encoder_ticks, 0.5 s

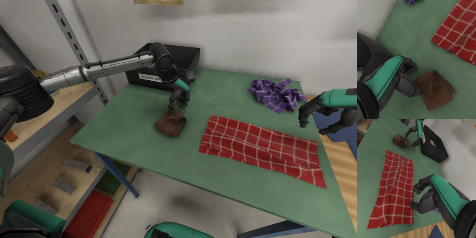R joints 59 70 -45 106 100 -71 -32, 478 -252 992, 0 0 -100, 48 88 0, 28, tips 15 25 124, 24 69 126, 7 68 125, -10 40 66, -21 39 60. L joints 86 49 -83 98 75 -72 24, 524 165 919, -27 14 -95, -86 41 30, 52, tips 15 -14 125, 21 -80 125, 4 -81 126, -12 -81 122, -27 -83 110. Torso joints 257. Base. Head 17 41. Camera 128 25 1309, 64 22 -74, 29 -96 -3
2722,2847,1536,3260,3187,1246,1680,28,15,25,124,24,69,126,7,68,125,-10,40,66,-21,39,60,3022,2603,1106,3158,2900,1225,2317,52,15,-14,125,21,-80,125,4,-81,126,-12,-81,122,-27,-83,110,257,0,0,2048,2244,2519

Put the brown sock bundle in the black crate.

2723,2847,1536,3260,3188,1245,1681,28,15,25,124,24,68,126,7,68,125,-10,40,66,-21,39,60,3044,2719,1122,3307,2873,1283,2368,55,15,-13,125,21,-81,125,4,-82,126,-12,-82,122,-27,-84,110,257,0,0,2048,2245,2518
